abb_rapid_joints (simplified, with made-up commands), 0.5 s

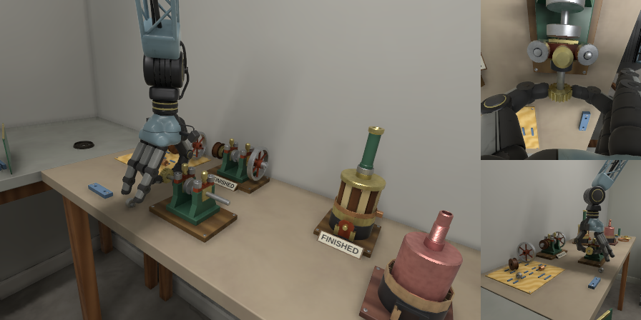R joints 34 37 34 123 -40 32 -139, 595 -49 931, 0 0 -100, -98 19 0, 32, tips 0 -30 158, 30 106 171, 0 25 160, -30 97 176. Torso joints 566. Base. Camera 68 -464 1253, 87 35 -36, 40 -91 9
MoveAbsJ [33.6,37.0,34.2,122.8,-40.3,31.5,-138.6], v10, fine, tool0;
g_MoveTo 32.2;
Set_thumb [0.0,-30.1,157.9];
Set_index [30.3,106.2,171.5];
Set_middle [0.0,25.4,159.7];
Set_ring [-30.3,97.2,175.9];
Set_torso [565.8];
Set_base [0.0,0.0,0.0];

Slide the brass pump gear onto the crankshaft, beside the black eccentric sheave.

MoveAbsJ [35.1,36.9,34.2,123.0,-40.4,31.4,-139.9], v30, fine, tool0;
g_MoveTo 17.3;
Set_thumb [0.0,-19.9,153.8];
Set_index [30.3,107.8,170.7];
Set_middle [0.0,9.5,152.8];
Set_ring [-30.3,97.1,176.0];
Set_base [0.1,0.0,0.0];
